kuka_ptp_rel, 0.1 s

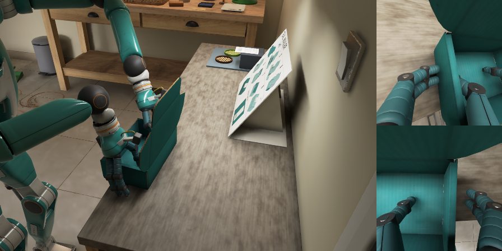R joints 68 23 -55 78 -137 86 -30, 562 -40 821, 32 -2 -95, -1 -100 2, 99, tips 0 -56 146, 12 60 147, -12 60 147. L joints 89 58 -106 93 -115 18 -25, 578 161 822, 47 -38 -79, -25 -92 29, 4, tips 0 15 145, 12 -6 144, -12 -6 142. Torso joints 476. Base. Camera 837 -563 1383, -18 80 -57, 97 24 2

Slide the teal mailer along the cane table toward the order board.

R: PTP_REL {A1 0.05, A2 -0.01, A3 0.02, A4 -0.04, A5 0.01, A6 0.00, A7 -0.03}
R: GRIP(96.5)
R: SET_thumb({thumb_x 0.0, thumb_y -1.5, thumb_z 0.0})
L: PTP_REL {A1 -3.08, A2 0.41, A3 3.39, A4 0.63, A5 -6.07, A6 1.03, A7 2.84}
L: GRIP(0.0)
